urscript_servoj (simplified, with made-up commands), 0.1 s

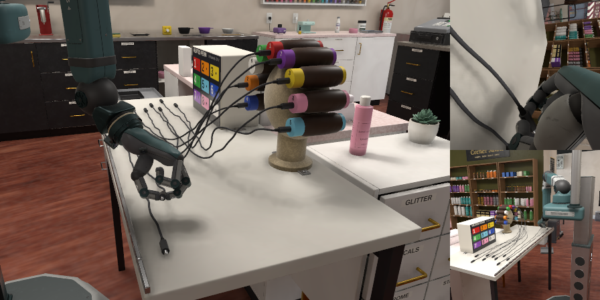R joints 54 68 110 -51 -52, 369 -451 41, -13 -62 -78, 96 -26 4, 0, tips 17 36 105, 19 57 107, 7 44 63. Torso joints 787. Camera 254 -1036 370, 34 87 -36, 93 -36 2
servoj([0.9385, 1.1905, 1.9153, -0.8962, -0.8991])
rq_move(255)
set_thumb([0.017, 0.036, 0.105])
set_index([0.019, 0.057, 0.107])
set_middle([0.007, 0.044, 0.063])
set_torso([0.787])

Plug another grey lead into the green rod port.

servoj([0.9317, 1.1584, 1.9395, -0.8744, -0.9232])
set_thumb([0.019, 0.046, 0.100])
set_index([0.020, 0.048, 0.102])
set_middle([0.007, 0.044, 0.062])
